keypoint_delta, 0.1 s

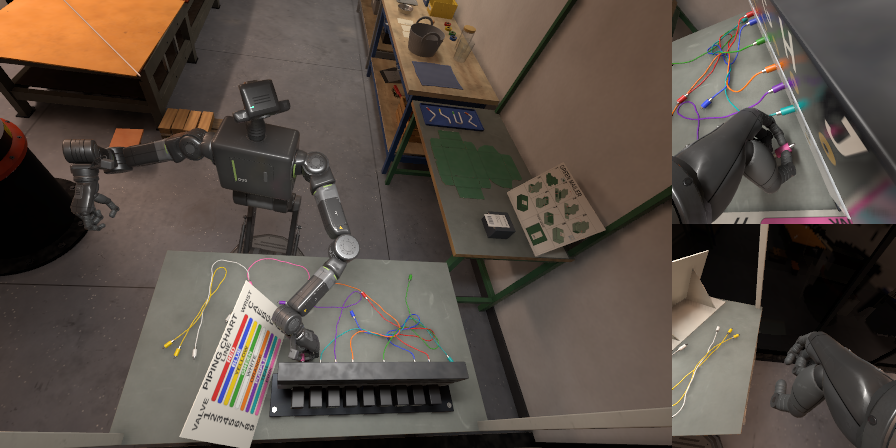R -583 894 552, 34 93 -10, -29 0 -96, 14, tips 18 26 106, 17 68 108, 6 44 74, -10 40 66, -22 40 59. L 59 1163 222, -20 92 -35, -97 -24 -7, 2, tips 19 -34 106, 19 -57 108, 7 -45 62, -10 -44 55, -22 -42 50. Base. Camera 2057, 12 81 57, 99 -15 0

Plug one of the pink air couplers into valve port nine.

R500500500501500504499500496t500500501i500500500m500500500r500500500l500500499 L500500488505501499496499499t500494497i501507496m500500501r500500500l500500500 B500500500
